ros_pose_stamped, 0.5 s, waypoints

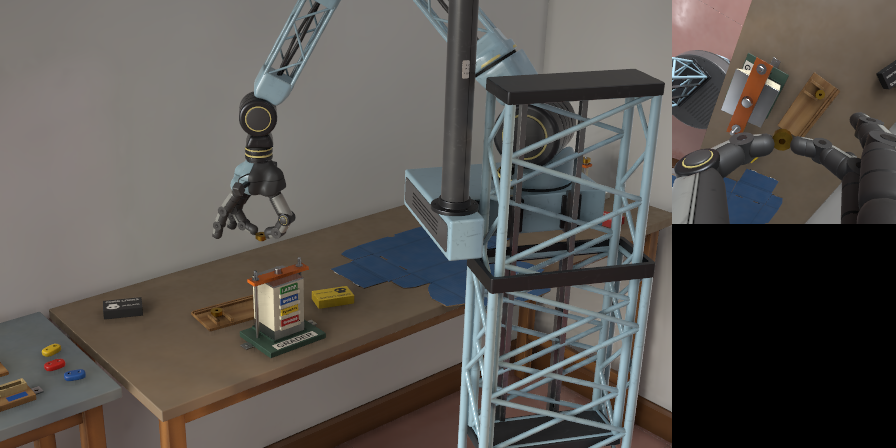R 320 520 223, 1 1 -100, 64 77 1, 19, tips 0 -24 159, 30 95 176, 0 18 160, -30 95 176. Base. Camera -1707 789 1078, 90 -20 -38, -21 -98 0
pose: {position: {x: 0.3203, y: 0.5198, z: 0.2226}, orientation: {x: 0.342, y: 0.940, z: 0.006, w: 0.002}}
gripper: {position: 0.0187}
thumb: {thumb_x: 0.0000, thumb_y: -0.0241, thumb_z: 0.1586}
index: {index_x: 0.0303, index_y: 0.0946, index_z: 0.1765}
middle: {middle_x: 0.0000, middle_y: 0.0179, middle_z: 0.1601}
ring: {ring_x: -0.0303, ring_y: 0.0949, ring_z: 0.1762}
base: {forward: 0.0000, left: 0.0000, turn_left: 0.000}

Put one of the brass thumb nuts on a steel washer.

pose: {position: {x: 0.2354, y: 0.5446, z: 0.2564}, orientation: {x: 0.212, y: 0.977, z: 0.004, w: -0.001}}
gripper: {position: 0.0042}
thumb: {thumb_x: 0.0000, thumb_y: -0.0183, thumb_z: 0.1560}
index: {index_x: 0.0303, index_y: 0.0942, index_z: 0.1767}
middle: {middle_x: 0.0000, middle_y: 0.0099, middle_z: 0.1560}
ring: {ring_x: -0.0303, ring_y: 0.0950, ring_z: 0.1758}
